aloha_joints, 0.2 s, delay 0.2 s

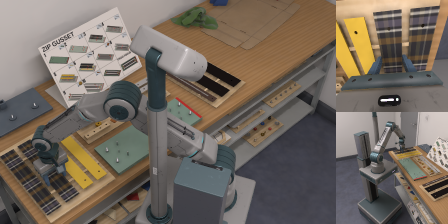R joints -99 45 2 88 -2 46 40, -46 569 28, 0 1 -100, -88 47 0, 57. Torso joints 471. Base. Camera -816 -141 1379, 65 23 -72, 34 -94 0
[-1.733, 0.786, 0.035, 1.540, -0.042, 0.805, 0.706, 0.52, 0.471, 0.000, 0.000, 0.000]

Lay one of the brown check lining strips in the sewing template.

[-1.730, 0.746, 0.037, 1.541, -0.040, 0.844, 0.708, 0.46, 0.471, 0.000, 0.000, 0.000]
